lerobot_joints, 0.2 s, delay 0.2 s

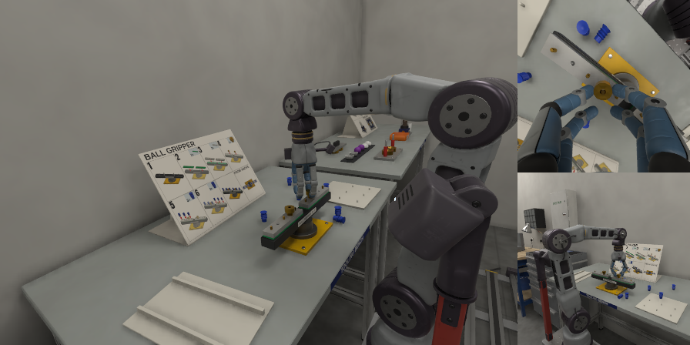R joints 13 -14 108 0 86 -144, 614 -73 116, 0 0 -100, -64 76 0, 24, tips 18 -20 147, 18 20 146, -18 17 146, -18 -17 147. Torso joints 113. Base. Camera 254 590 424, 59 -75 -30, -80 -60 -8
{"j1.pos": 13.5, "j2.pos": -14.1, "j3.pos": 108.1, "j4.pos": 0.0, "j5.pos": 86.0, "j6.pos": -143.6, "grip.pos": 19, "thumb_x.pos": 18.1, "thumb_y.pos": -20.5, "thumb_z.pos": 147.1, "index_x.pos": 18.4, "index_y.pos": 19.6, "index_z.pos": 146.5, "middle_x.pos": -18.4, "middle_y.pos": 17.2, "middle_z.pos": 146.5, "ring_x.pos": -18.4, "ring_y.pos": -16.9, "ring_z.pos": 146.8, "t1.pos": 113.0, "forward.pos": 0.0, "left.pos": 0.0, "turn_left.pos": 0.0}

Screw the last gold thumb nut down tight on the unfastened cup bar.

{"j1.pos": 16.2, "j2.pos": -13.1, "j3.pos": 107.4, "j4.pos": 0.0, "j5.pos": 85.7, "j6.pos": -92.0, "grip.pos": 4, "thumb_x.pos": 18.1, "thumb_y.pos": -0.1, "thumb_z.pos": 138.8, "index_x.pos": 18.4, "index_y.pos": -5.3, "index_z.pos": 135.1, "middle_x.pos": -18.4, "middle_y.pos": -6.5, "middle_z.pos": 135.0, "ring_x.pos": -18.4, "ring_y.pos": 7.6, "ring_z.pos": 135.0, "t1.pos": 113.0, "forward.pos": 0.0, "left.pos": -0.2, "turn_left.pos": 0.0}
